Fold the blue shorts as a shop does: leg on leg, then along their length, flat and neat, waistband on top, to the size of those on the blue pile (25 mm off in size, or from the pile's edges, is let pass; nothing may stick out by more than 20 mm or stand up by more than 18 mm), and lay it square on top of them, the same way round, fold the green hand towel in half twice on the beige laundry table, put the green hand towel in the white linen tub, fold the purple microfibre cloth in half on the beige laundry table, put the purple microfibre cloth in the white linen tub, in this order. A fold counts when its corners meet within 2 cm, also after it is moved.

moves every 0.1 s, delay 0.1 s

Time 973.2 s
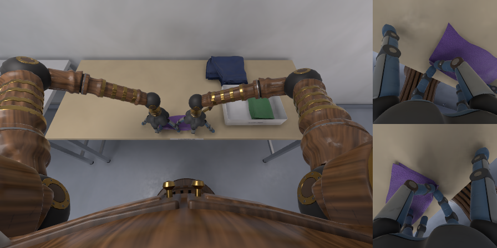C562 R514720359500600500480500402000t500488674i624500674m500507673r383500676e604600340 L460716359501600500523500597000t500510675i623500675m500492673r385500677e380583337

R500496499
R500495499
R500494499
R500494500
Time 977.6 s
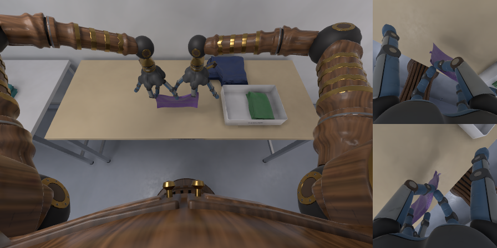C562 R514665386501600500476500403000t500488674i624500674m500507673r384500677e606567347 L460665385501600500523500597000t500510675i623500675m500492673r385500677e378549337

hold
hold
hold
hold
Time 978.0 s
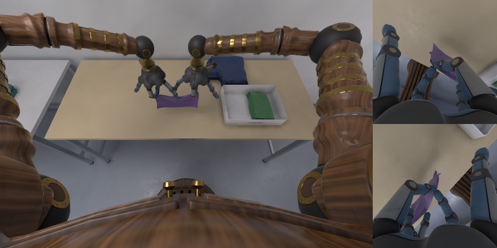C562 R514665386501600500476500403000t500488674i624500674m500507673r384500677e606567347 L460665385501600500523500597000t500510675i623500675m500492673r385500677e378549337

hold
hold
hold
hold
hold
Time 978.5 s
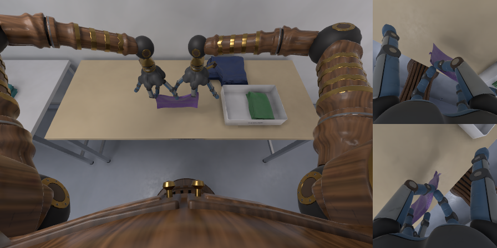C562 R514665386501600500476500403000t500488674i624500674m500507673r384500677e606567347 L460665385501600500523500597000t500510675i623500675m500492673r385500677e378549337

hold
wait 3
B500498500
B500493500
B500485500
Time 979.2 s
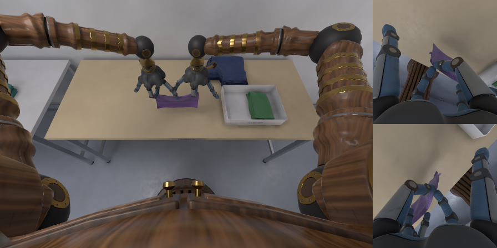C562 R514665386501600500476500403000t500488674i624500674m500507673r384500677e607567347 L460665385501600500523500597000t500510675i623500675m500492673r385500677e379549337

B500477500
B500470500
B500463499
B499457499
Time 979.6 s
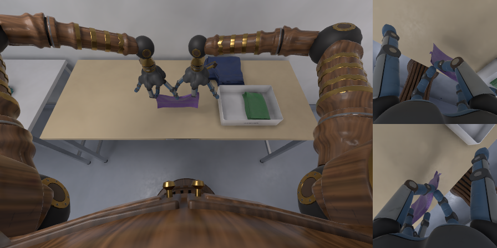C562 R515665386501600500476500403000t500488674i624500674m500507673r384500677e608567346 L461665385501600500523500597000t500510675i623500675m500492673r385500677e380549338

B499451500
B500446500
B500442499
B499439499
